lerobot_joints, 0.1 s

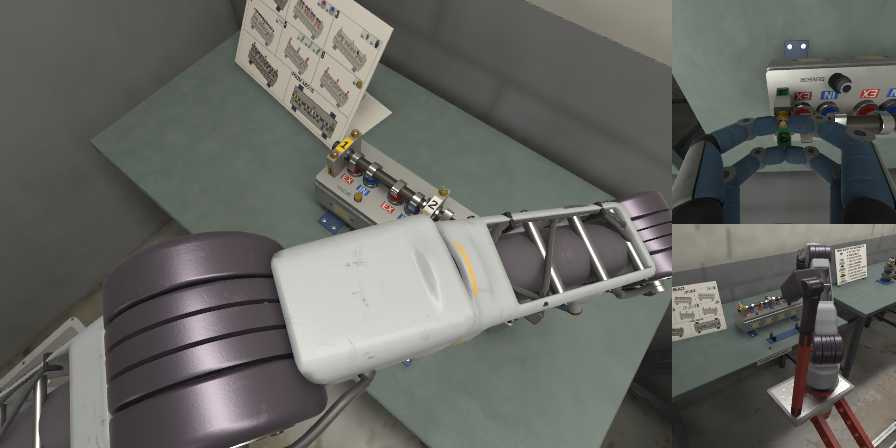R joints 32 46 67 7 57 -125, 890 -371 1059, 20 0 -98, 1 100 0, 8, tips 18 -12 129, 18 11 130, -18 6 129, -18 -6 129. Torso joints 470. Base. Camera 558 -249 1639, 32 28 -91, 65 -76 -1
{"j1.pos": 32.2, "j2.pos": 45.9, "j3.pos": 67.2, "j4.pos": 7.2, "j5.pos": 57.1, "j6.pos": -124.8, "grip.pos": 6, "thumb_x.pos": 18.1, "thumb_y.pos": -12.3, "thumb_z.pos": 129.4, "index_x.pos": 18.4, "index_y.pos": 11.3, "index_z.pos": 130.3, "middle_x.pos": -18.4, "middle_y.pos": 6.0, "middle_z.pos": 129.3, "ring_x.pos": -18.4, "ring_y.pos": -5.6, "ring_z.pos": 129.3, "t1.pos": 469.9, "forward.pos": 0.0, "left.pos": 0.0, "turn_left.pos": 0.0}

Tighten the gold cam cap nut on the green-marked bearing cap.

{"j1.pos": 31.1, "j2.pos": 45.2, "j3.pos": 68.5, "j4.pos": 1.1, "j5.pos": 54.7, "j6.pos": -95.1, "grip.pos": 0, "thumb_x.pos": 18.2, "thumb_y.pos": 8.4, "thumb_z.pos": 114.4, "index_x.pos": 18.4, "index_y.pos": -20.8, "index_z.pos": 102.3, "middle_x.pos": -18.4, "middle_y.pos": -23.0, "middle_z.pos": 102.5, "ring_x.pos": -18.4, "ring_y.pos": 22.3, "ring_z.pos": 102.4, "t1.pos": 469.9, "forward.pos": 0.0, "left.pos": 0.0, "turn_left.pos": 0.0}
